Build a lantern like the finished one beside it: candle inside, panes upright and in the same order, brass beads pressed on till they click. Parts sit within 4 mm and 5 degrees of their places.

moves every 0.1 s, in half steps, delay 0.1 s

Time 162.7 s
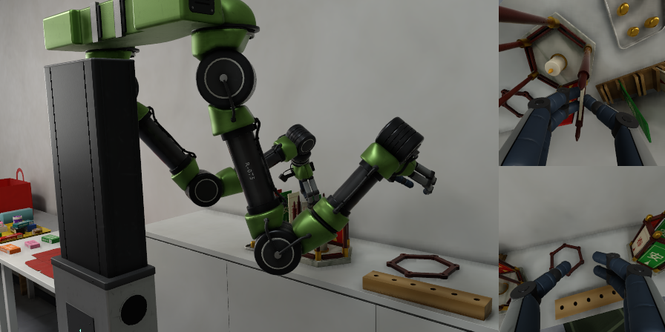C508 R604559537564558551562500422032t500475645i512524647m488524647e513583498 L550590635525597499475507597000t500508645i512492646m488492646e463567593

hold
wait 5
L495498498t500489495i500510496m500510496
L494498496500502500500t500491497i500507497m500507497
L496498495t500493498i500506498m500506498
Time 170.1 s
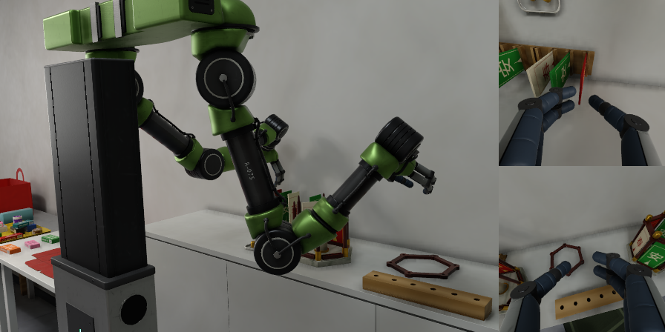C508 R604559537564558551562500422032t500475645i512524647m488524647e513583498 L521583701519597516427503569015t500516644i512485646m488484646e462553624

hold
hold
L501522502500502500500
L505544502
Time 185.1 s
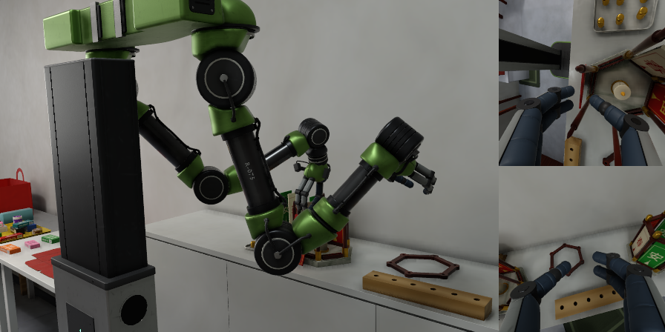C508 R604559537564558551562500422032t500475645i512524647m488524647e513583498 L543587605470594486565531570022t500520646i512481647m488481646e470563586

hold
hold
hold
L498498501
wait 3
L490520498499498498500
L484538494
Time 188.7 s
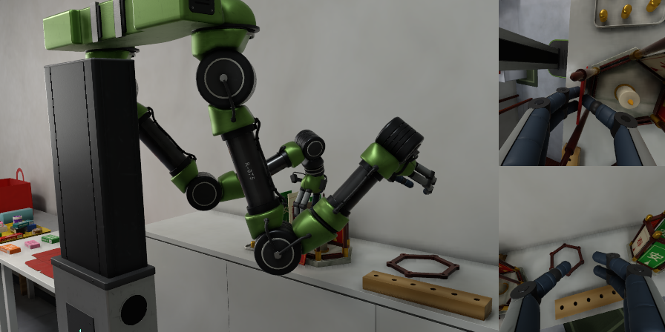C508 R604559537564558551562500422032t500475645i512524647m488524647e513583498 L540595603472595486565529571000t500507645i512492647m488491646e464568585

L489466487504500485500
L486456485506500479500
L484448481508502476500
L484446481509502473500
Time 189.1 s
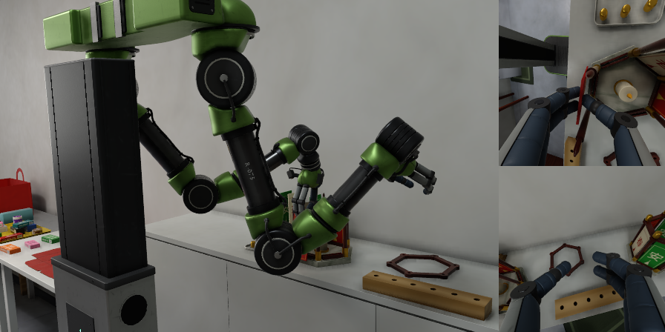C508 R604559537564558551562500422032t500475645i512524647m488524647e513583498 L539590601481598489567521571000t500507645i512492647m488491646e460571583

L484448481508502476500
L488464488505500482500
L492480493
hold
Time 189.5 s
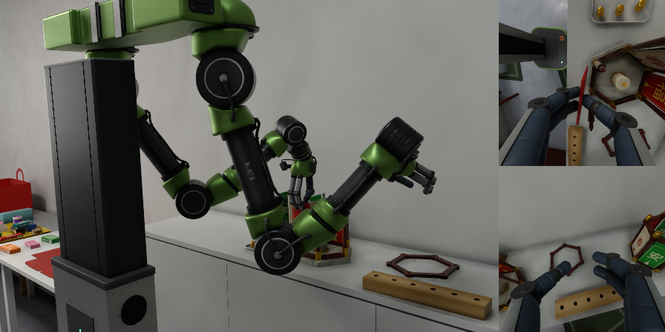C508 R604559537564558551562500422032t500475645i512524647m488524647e513583498 L538583599494600493569510571000t500507645i512492647m488491646e457573581

L497496499500500500500
hold
hold
hold
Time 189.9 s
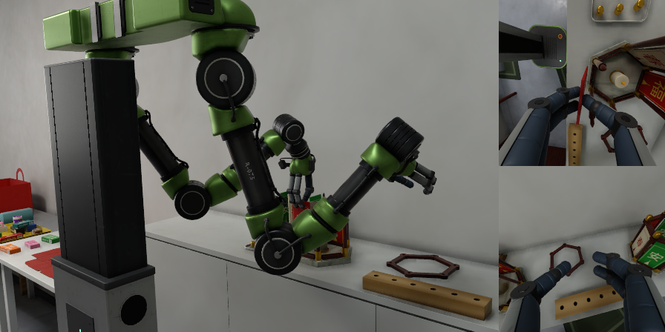C508 R604559537564558551562500422032t500475645i512524647m488524647e514583498 L538582599494600493569509571000t500507645i512492647m488491646e457573581

L504500509501498502500
L511500519500496504500
L518502524
L518502524502498504500
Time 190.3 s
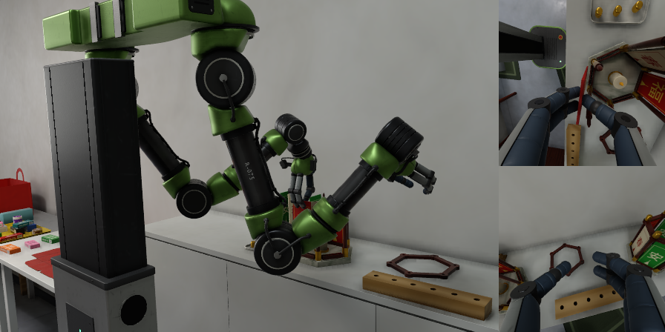C508 R604559537564558551562500422032t500475645i512524647m488524647e513583498 L539582600493599493568510572000t500507645i512492647m488491646e458572582

L513510518
L504516509t500485493m500512494
L499524503
L497526499
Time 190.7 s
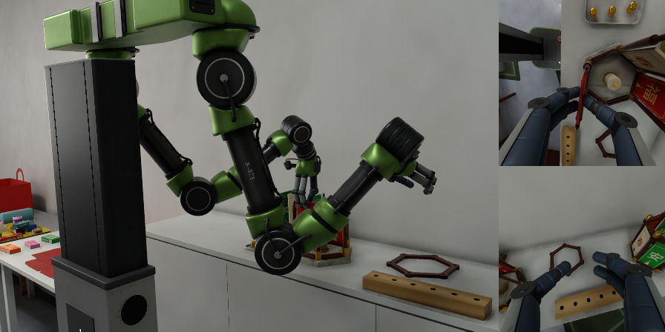C508 R604559537564558551562500422032t500475645i512524647m488524647e513583498 L542585603491599494568511573000t500507645i512492647m488491646e460571583

L497528499
L496526500
L496518502
hold
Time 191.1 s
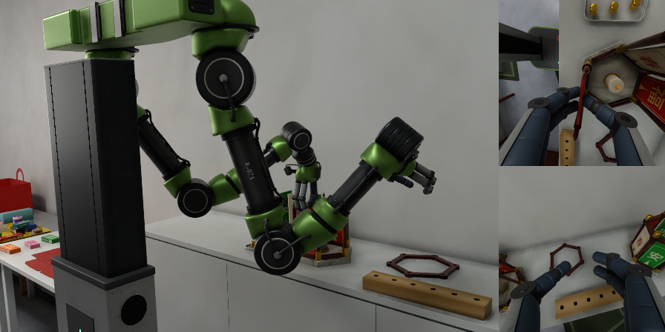C508 R604559537564558551562500422032t500475645i512524647m488524647e513583498 L542589603492599494568510573000t500507645i512492647m488491646e459572582

L496508500
hold
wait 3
L496488500
L493472499498500501500
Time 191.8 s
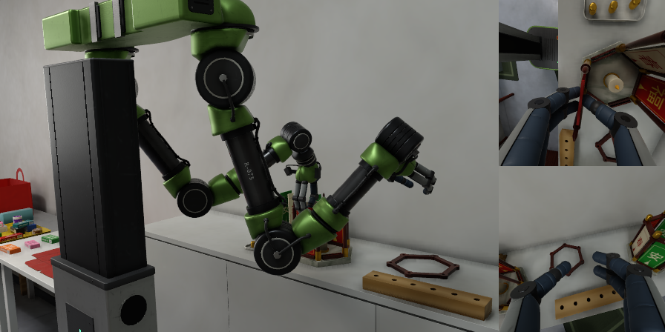C508 R604559537564558551562500422032t500475645i512524647m488524647e513583498 L542589603492599494568510573000t500507645i512492647m488491645e459572583

L488462494
L482462486
L475474476
L471484472
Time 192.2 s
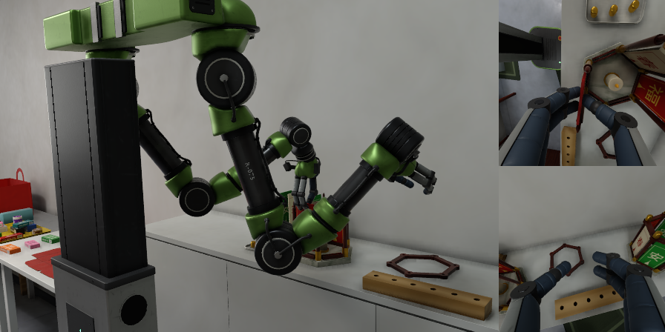C508 R604559537564558551562500422032t500475645i512524647m488524647e514583498 L540584602492599493568511573000t500507645i512492647m488491645e459571582

L476492478
hold
hold
hold
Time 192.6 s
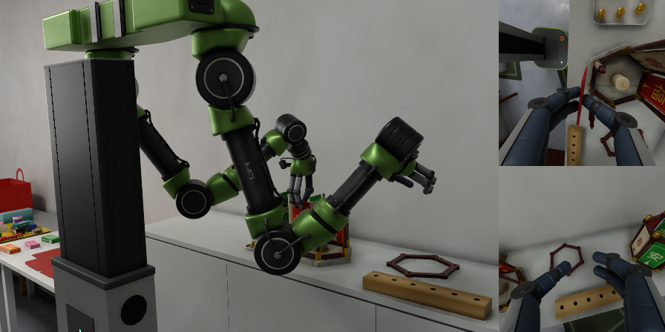C508 R604559536564558551562500422032t500475645i512524647m488524647e513583498 L537582599492599493568511573000t500507645i512492647m488491645e458572581

hold
hold
hold
hold
hold
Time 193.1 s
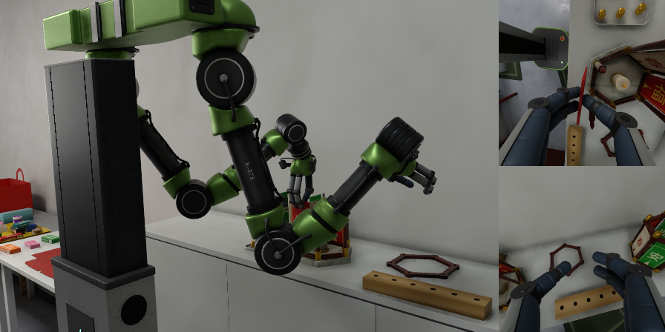C508 R604559537564558551562500422032t500475645i512524647m488524647e513583498 L537582599491599493568511573000t500507645i512492647m488491645e458572581

L505498506502498499500
L513498514505498497500
L519500522
L519502522
L512510516
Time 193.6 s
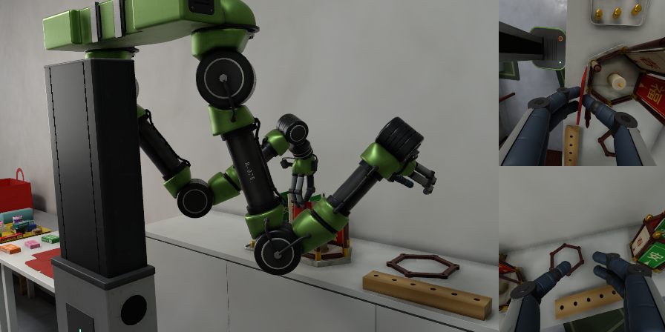C508 R604559537564558551562500422032t500475645i512524647m488524647e513583498 L540583601492600495567509573000t500507645i512492647m488491645e460571582

L504516509
L499524503
L497526499
L497528499
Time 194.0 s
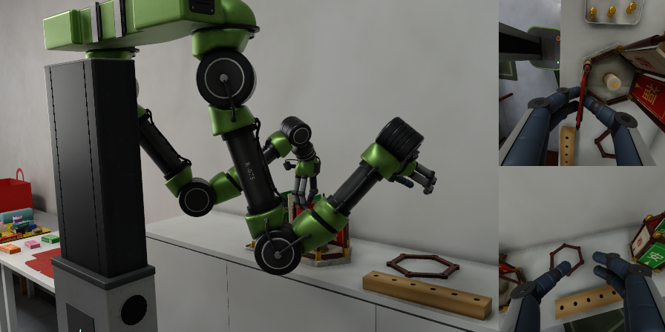C508 R604559537564558551562500422032t500475645i512524647m488524647e513583498 L541585603492600495567509573000t500507645i512492647m488491645e460571582

L497526499
L497518499
hold
L496502500
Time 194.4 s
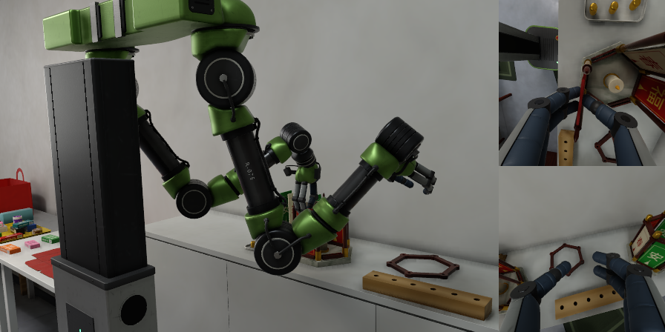C508 R604559537564558551562500422032t500475645i512524647m488524647e513583498 L541589602492600495567509573000t500507645i512492647m488491645e458572582

hold
hold
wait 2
L497500499t500489495i500512495m500509497
L497502499498500501500t500492497i500510496m500507498
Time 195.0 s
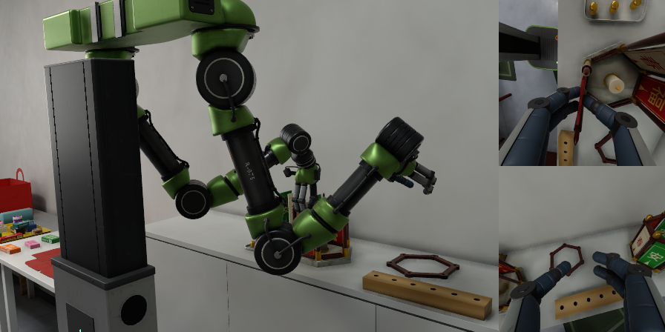C508 R604559537564558551562500422032t500475645i512524647m488524647e513583498 L541590602492600495567509573000t500507645i512492647m488491646e457573582

Lt500494498i500508497m500505498
L496502500t500495498i500507497m500504498
L495502498t500496499i500506498
L495504498m500503499
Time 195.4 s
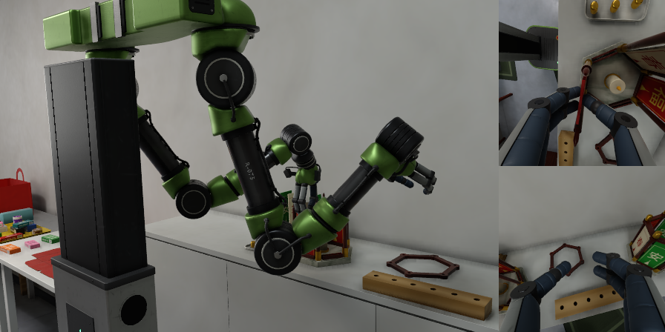C508 R604559537564558551562500422032t500475645i512524647m488524647e513583498 L541590602492600495567509573000t500508646i512492647m488490646e457573582

L496504500t500497499i500505498
L497504499m500502499
L497504499i500504498
Lt500497499
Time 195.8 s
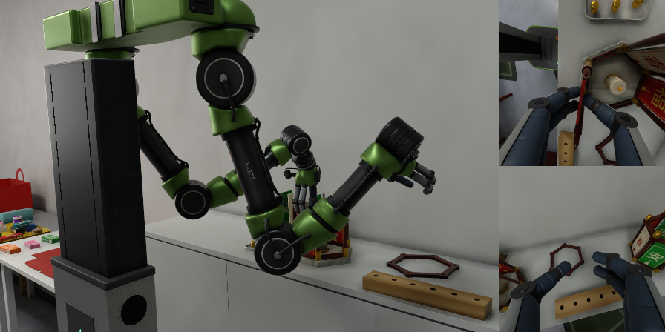C508 R604559537564558551562500422032t500475645i512524647m488524647e513583498 L541591602492600495567509573000t500508646i512491647m488490646e457573582

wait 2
Lt500501500i500499500m500499500
hold
Lt500501500i500499500m500499500
Lt500501500i500499500m500499500
Li500499500
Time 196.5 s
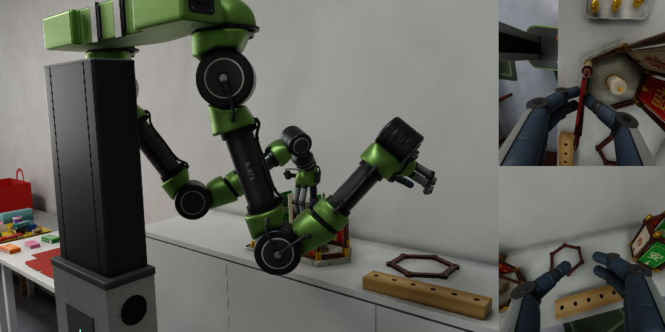C508 R604559537564558551562500422032t500475645i512524647m488524647e513583498 L541592602492600495567509573003t500509646i512490647m488489646e457573582

Lt500501500i500499500m500499500
Li500499500
Lt500501500i500499500m500499500
Li500499500
Lt500501500i500499500m500499500
Li500499500
Lt500501500i500499500m500499500
Li500499500m500499500
Lt500501500i500499500m500499500
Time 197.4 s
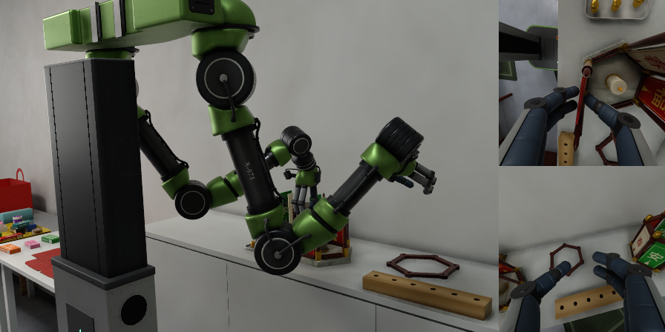C508 R604559537564558551562500422032t500475645i512524647m488524647e513583498 L541592602492600495567509573008t500512646i512487647m488486646e457573582

L496488500t500507499i500495499m500496500
L496468500
L496448502i500496500
L498434501t500502500
L498426501
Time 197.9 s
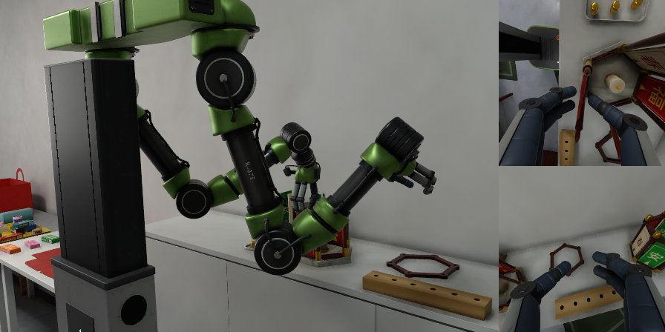C508 R604559537564558551562500422032t500475645i512524647m488524647e513583498 L541587602492600495567509573019t500518645i512483647m488483646e459571582

L497418499
L496418500
L496424500
L496442500
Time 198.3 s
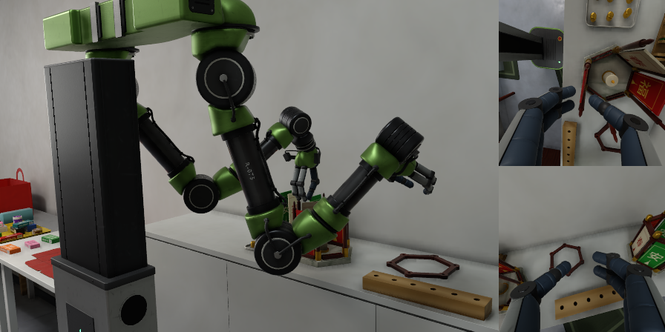C508 R604559537564558551562500422032t500475645i512524647m488524647e513583498 L541576602492600495567509573019t500519645i512482647m488482646e464568583

L496466500
hold
L497494499
hold
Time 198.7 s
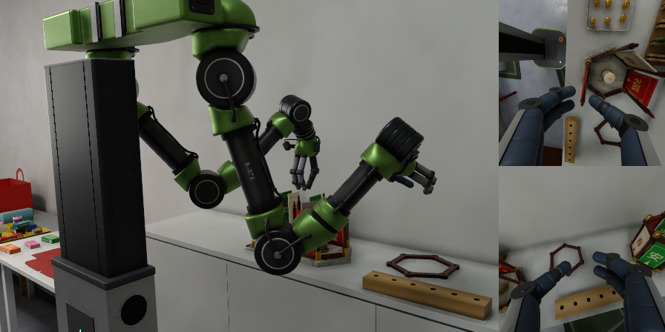C508 R604559537564558551562500422032t500475645i512524647m488524647e513583498 L541568602492600495567509573019t500519645i512482647m488482646e467566583

hold
hold
B500505502
B500514506
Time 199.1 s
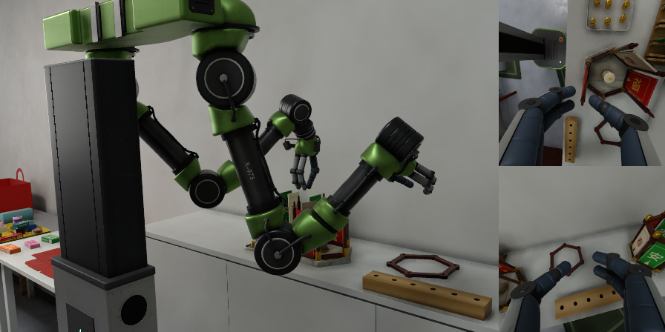C508 R604559537564558551562500422032t500475645i512524647m488524647e513583498 L541568602492600495567509573019t500519645i512482647m488482646e467566583

B500525511
B500534515
B500543519
B500551522
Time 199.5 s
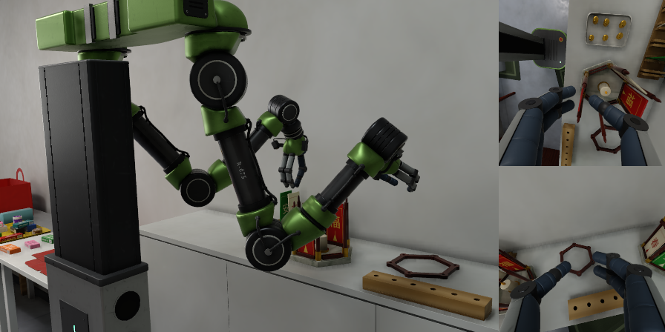C508 R593559554562558554566500424032t500475645i512524647m488524647e504583511 L528568616492600494564509576019t500519645i512482647m488482646e454566594

B499558525
B499563528
B499566530
B499568530
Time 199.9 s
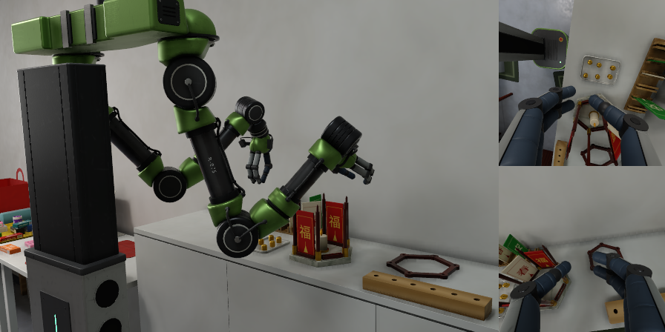C508 R570559584557558558571500430032t500475645i512524647m488524647e485583535 L500568641493600494558509581019t500519645i512482647m488482646e428566613

B499569530
B499568530
B499566530
B499562528
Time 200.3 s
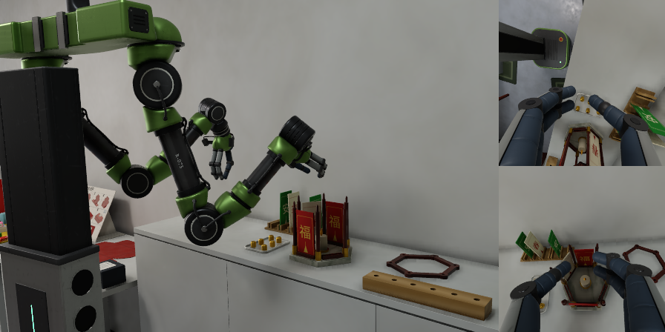C508 R541559616552558563577500437032t500475645i512524647m488524647e462583558 L466568666493600493550510586019t500519645i512482647m488482646e398566631

B500557525
B500550522
B500543519
B499534516
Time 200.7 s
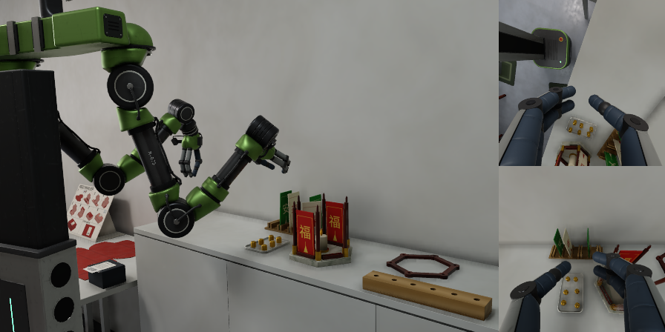C508 R520559636548558566581500441032t500475645i512524647m488524647e446583572 L442568681494600492545509589019t500519645i512482647m488482646e379566641

B500525511
B500514507
hold
hold
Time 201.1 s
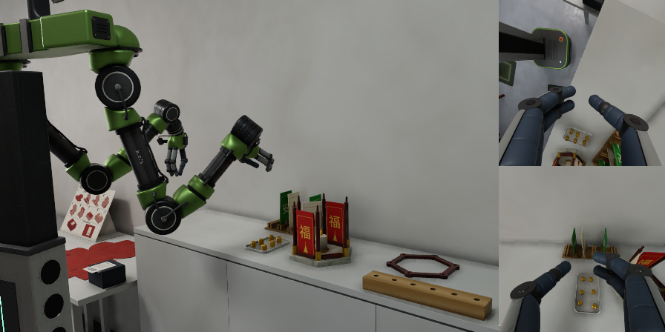C508 R509558645546558568583500444032t500475645i512524647m488524647e436583580 L430568688494600492542509590019t500519645i512482647m488482646e366566647

hold
hold
hold
hold
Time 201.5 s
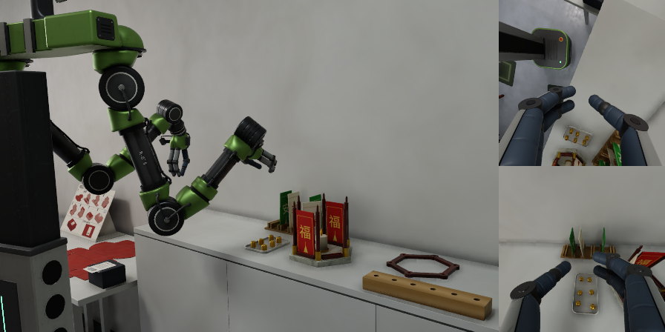C508 R511559643546558568583500444032t500475645i512524647m488524647e437583580 L432568687494600493542509590019t500519645i512482647m488482646e367566647

hold
hold
hold
R511506504495494485500t500502500i500498500m500498500
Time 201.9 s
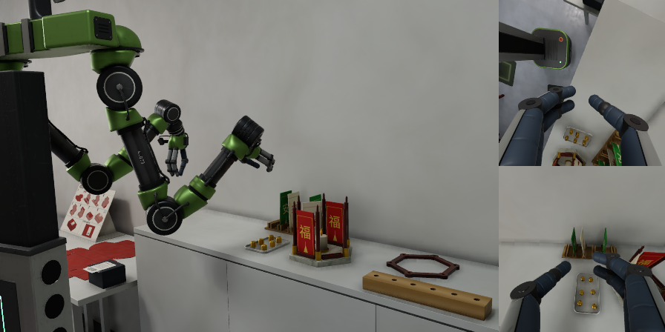C508 R510559644546558568583500444032t500475645i512524647m488524647e436583580 L431568688494600492542509590019t500519645i512482647m488482646e367566647

R522510514486488467500t500505500i500495500m500495500
R535518525477480442500m500495500
R546524531467474427500t500505500i500495500m500495500
R553528536460466417500t500501500i500499500m500499500
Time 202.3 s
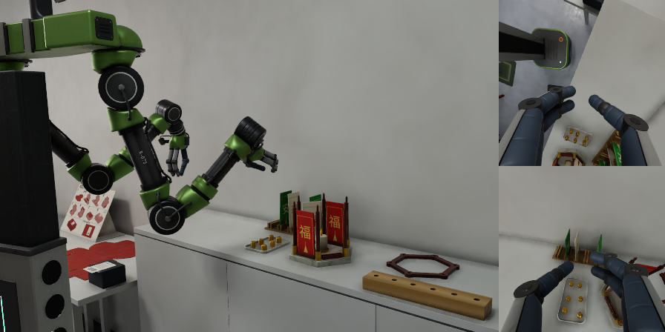C508 R516562647554552566584473453022t500480645i512519647m488519647e437583582 L432568687494600492542509590019t500519645i512482647m488482646e367566647

R558530536453462416500t500505498i500496499m500496499
R559530536448458416500t500502500i500497500m500497500
R559528534444454421500t500506499i500496499m500495499
R556526533439452425500t500511496i500492497m500492497
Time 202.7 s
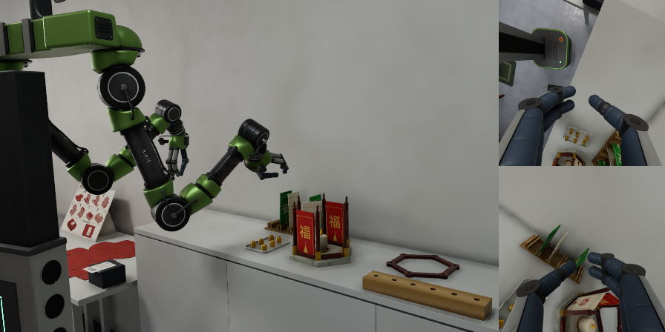C508 R525566652561544566571432480016t500483645i512516646m488516646e440582585 L431568687494600492542509590019t500519645i512482647m488482646e367566647

R552526530436448431500t500499500i500500501m500500501
R550524529430446438500t500495502i500502501m500503501
R550524529426444445500
R549522527424442453500
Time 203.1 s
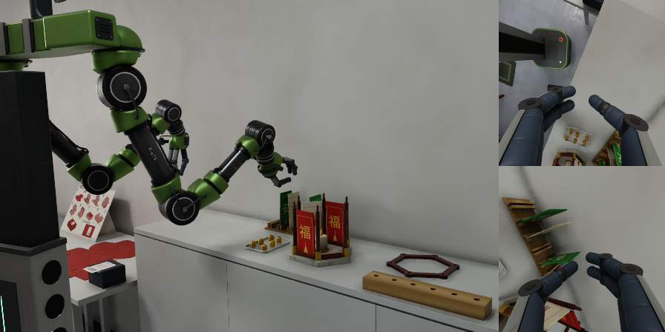C508 R536571658557547567535412532014t500484645i512515646m488515646e447578592 L431568687494600492542509590019t500519645i512482647m488482646e367566647

R548522526422440458500
R547522524419438466500
R544520523419436470500
R544518523418434478500
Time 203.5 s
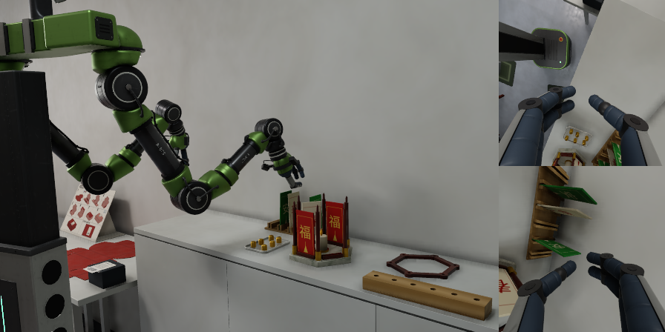C508 R544576662546565561499432573016t500483646i512516646m488516646e455572601 L432568687494600492542509590019t500519645i512482647m488482646e367566647

R542516522420432481500
R539516521421428487500
R536516520423426493500
R534518519429424496500
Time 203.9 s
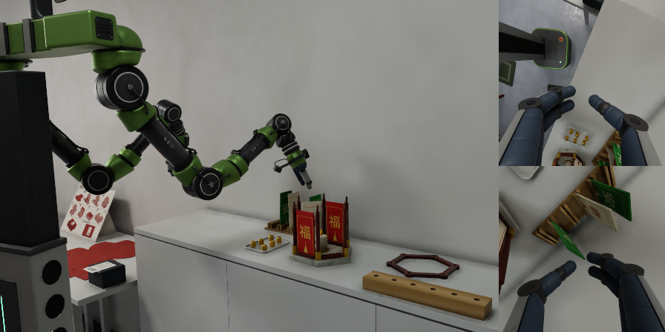C508 R551580666531585542462471588016t500483646i512516646m488516646e463563611 L431568687494600492542509590019t500519645i512482647m488482646e367566647

R529520519436424500500
R520518515450434502500
R512514512462448505500
R505508506478468504500
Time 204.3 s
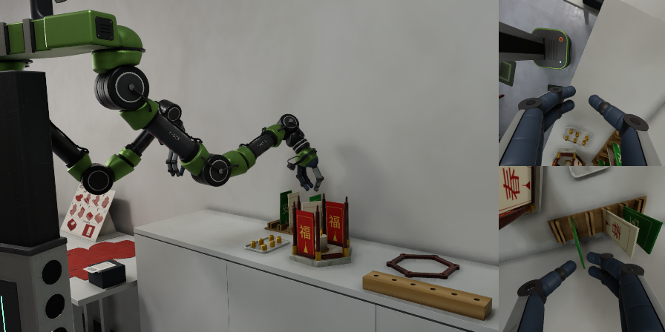C508 R555583668517596523431495572016t500483646i512516646m488516646e468555617 L432568687494600492542509590019t500519645i512482647m488482646e367566647

hold
hold
R496498497500498500500
hold
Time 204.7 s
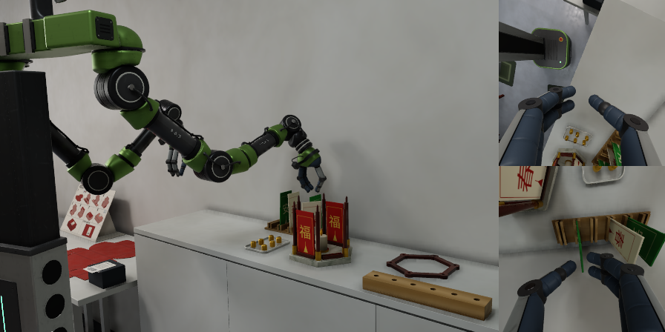C508 R556584669514597519426498567016t500483646i512516646m488516646e469554618 L431568687494600492542509590019t500519645i512482647m488482646e367566647

hold
hold
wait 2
R494496501
R492494502
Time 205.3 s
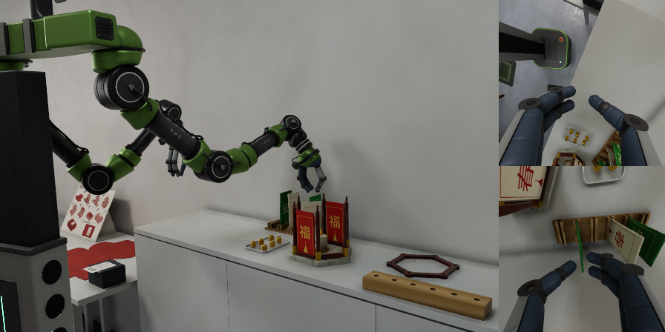C508 R556584669514597519426497567016t500483646i512516646m488516646e469554618 L431568687494600492542509590019t500519645i512482647m488482646e367566647

hold
hold
hold
R500514500
R506530504
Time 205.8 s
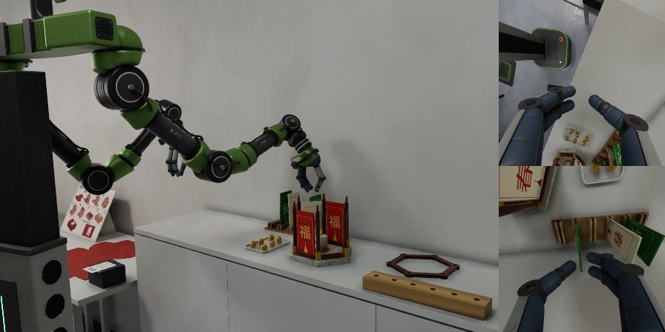C508 R555584669514597519426497567016t500483646i512516646m488516646e469554618 L431568687494600492542509590019t500519645i512482647m488482646e367566647

R507542505
R507542505
R505536506
R502530504
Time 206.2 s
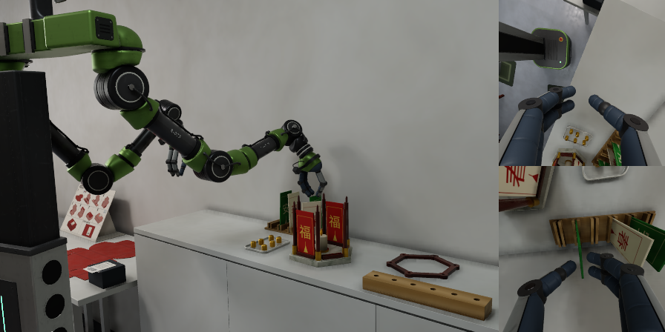C508 R557590670514597519426497567016t500483646i512516646m488516646e469553618 L432568687494600492542509590019t500519645i512482647m488482646e367566647

R499518503
hold
hold
hold
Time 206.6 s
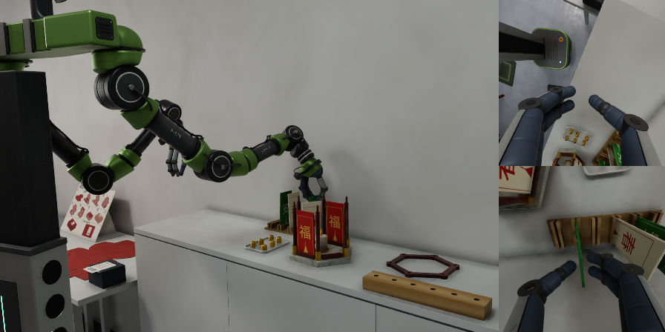C508 R558594671514597519426497567016t500483646i512516646m488516646e469553618 L431568687494600492542509590019t500519645i512482647m488482646e367566647

hold
Rt500505500i500496500m500496500
hold
Rt500505500i500496500m500495500
Rt500505500i500496500m500495500
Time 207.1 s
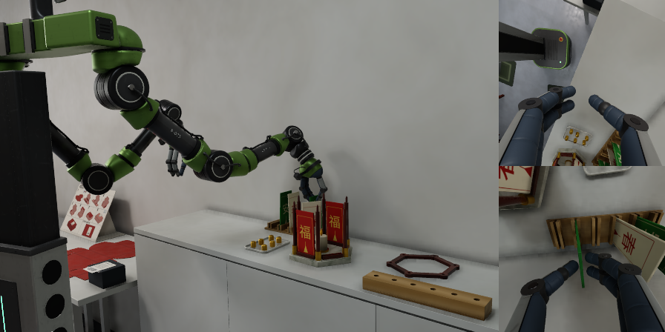C508 R557594671514597519426497567009t500487646i512513646m488513646e469553618 L431568687494600492542509590019t500519645i512482647m488482646e367566647

Rt500505500i500496500m500495500
Rt500505500i500496500m500495500
Rt500501500i500495500m500499500
Rt500504498i500497499m500497499
Rt500511494i500493496m500492496
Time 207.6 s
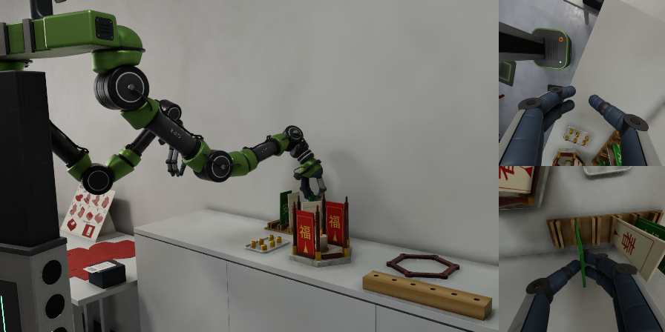C508 R557594671514597519426497567001t500491646i512509647m488509647e469553618 L431568687494600492542509590019t500519645i512482647m488482646e367566647

Rt500517491i500489494m500488494
Rt500517491i500488494m500487494
Rt500516492
R497490499
R497478499
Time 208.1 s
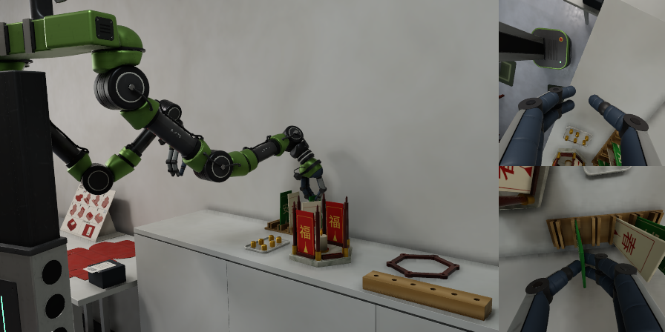C508 R558594671514597519426497567000t500493645i512508646m488508646e469553618 L432568687494600492542509590019t500519645i512482647m488482646e367566647

R497462499t500515492
R496450497
R495452498
hold
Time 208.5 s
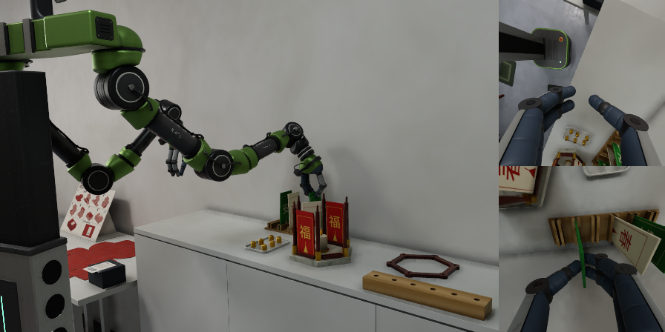C508 R558589671514597519426497567000t500493645i512508646m488508646e470552619 L431568687494600492542509590019t500519645i512482647m488482646e367566647

hold
R497492499
R497496499
hold
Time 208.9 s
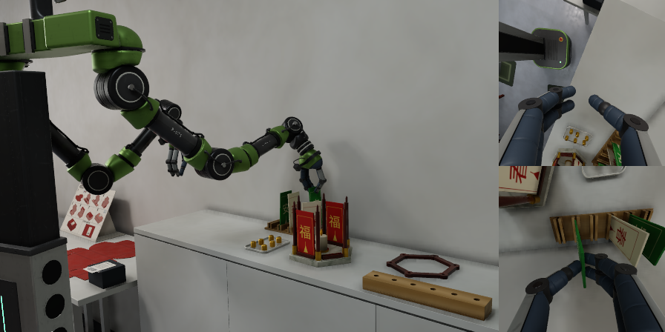C508 R557586671514597519426497567000t500493645i512508646m488508646e470552619 L431568687494600492542509590019t500519645i512482647m488482646e367566647

hold
hold
R482488477506500504500
R465478455513498509500
R441472424513490518500
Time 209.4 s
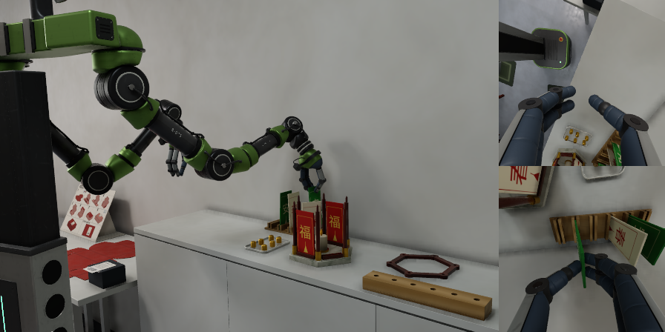C508 R556585668512597522426494567000t500493645i512508646m488508646e469554617 L432568688494600492542510590019t500519645i512482647m488482646e367566647

R422470404511476523500
R414472400502452523500
R411476408497430517500
R413480418499412507500
